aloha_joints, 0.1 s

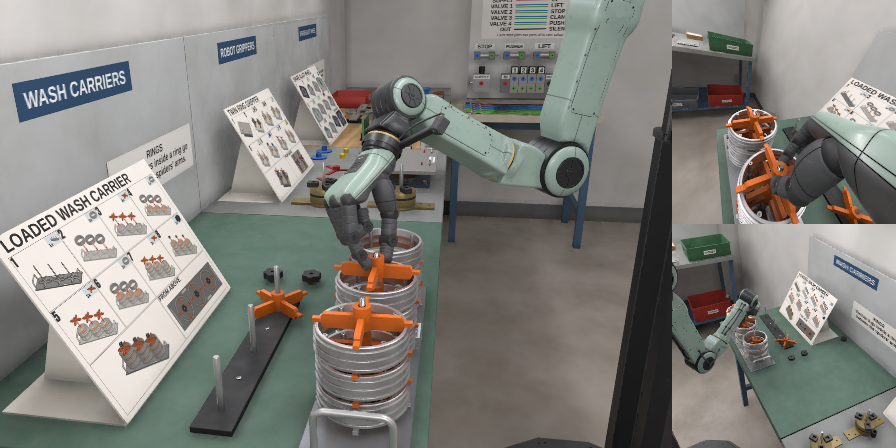R joints -27 6 114 26 -87 -4, 457 335 175, -23 25 -94, 72 69 1, 9, tips 21 36 148, 21 74 150, 8 54 76, -14 52 67. Torso joints 777. Base. Camera 369 1184 543, 16 -92 -35, -99 -16 -2
[-0.470, 0.111, 1.995, 0.454, -1.515, -0.068, 0.07, 0.021, 0.036, 0.148, 0.021, 0.074, 0.150, 0.008, 0.054, 0.076, -0.014, 0.052, 0.067, 0.777, 0.000, 0.000, 0.000]

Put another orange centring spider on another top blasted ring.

[-0.469, 0.102, 1.984, 0.454, -1.496, -0.077, 0.00, 0.022, 0.047, 0.145, 0.023, 0.063, 0.147, 0.008, 0.054, 0.076, -0.014, 0.052, 0.067, 0.777, 0.000, 0.000, 0.000]
